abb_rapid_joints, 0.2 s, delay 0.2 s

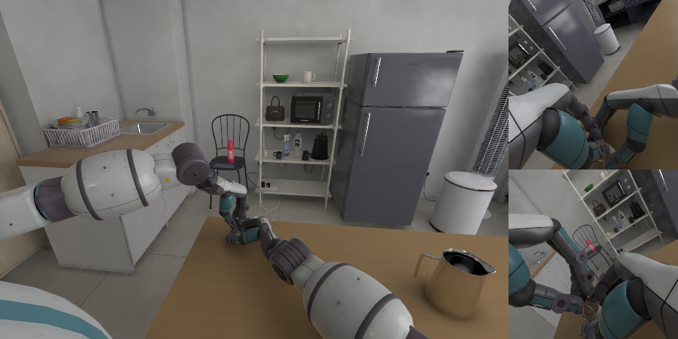R joints 94 -13 -92 71 -135 15 -84, 551 612 31, -45 80 -39, 87 49 0, 22, tips 24 34 153, 29 76 154, 6 78 153. L joints -24 72 58 119 -114 62 -153, 547 610 83, 1 0 -100, -98 -18 -1, 5, tips 32 -48 151, 30 -75 155, 4 -71 153. Torso joints 394. Camera 206 72 531, 57 72 -40, 79 -62 0
T_ROB_R: MoveAbsJ [94.2,-13.5,-91.6,70.9,-135.0,15.4,-83.9], vmax, fine, tool0;
T_ROB_R: g_MoveTo 22.3;
T_ROB_R: Set_thumb [23.6,34.4,153.4];
T_ROB_R: Set_index [29.4,75.9,153.5];
T_ROB_R: Set_middle [6.2,78.3,153.0];
T_ROB_L: MoveAbsJ [-24.0,71.6,57.5,119.0,-114.4,62.4,-153.5], vmax, fine, tool0;
T_ROB_L: g_MoveTo 5.4;
T_ROB_L: Set_thumb [32.0,-47.6,151.2];
T_ROB_L: Set_index [29.9,-75.4,154.5];
T_ROB_L: Set_middle [4.5,-71.4,152.6];
Set_torso [394.5];

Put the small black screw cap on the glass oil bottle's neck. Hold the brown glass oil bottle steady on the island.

T_ROB_R: MoveAbsJ [95.1,-13.3,-92.5,70.8,-133.5,14.5,-84.2], vmax, fine, tool0;
T_ROB_R: g_MoveTo 7.3;
T_ROB_R: Set_thumb [21.6,65.4,141.4];
T_ROB_R: Set_index [29.0,59.8,147.6];
T_ROB_R: Set_middle [6.2,68.9,150.0];
T_ROB_L: MoveAbsJ [-24.8,72.0,58.4,118.7,-113.6,62.5,-154.0], vmax, fine, tool0;
T_ROB_L: g_MoveTo 3.3;
T_ROB_L: Set_thumb [32.1,-46.6,151.3];
T_ROB_L: Set_index [29.3,-75.4,154.6];
T_ROB_L: Set_middle [4.4,-71.5,151.8];
